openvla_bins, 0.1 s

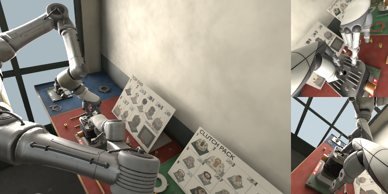R -249 170 977, -31 58 75, -51 -77 38, 74, tips 9 -10 133, 16 112 134, 7 47 81, -11 43 71. L -273 98 1038, -11 81 57, -99 -9 -6, 0, tips 18 -47 129, 17 -67 134, 7 -48 68, -11 -47 60. Base. Camera 1757, 11 -81 -58

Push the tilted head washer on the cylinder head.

135 126 119 128 128 128 180 128 128 128 128 128 128 128 128 128 128 128 128 128 129 129 128 128 128 0 128 128 128 128 128 128 128 128 128 128 128 128 128 128 128
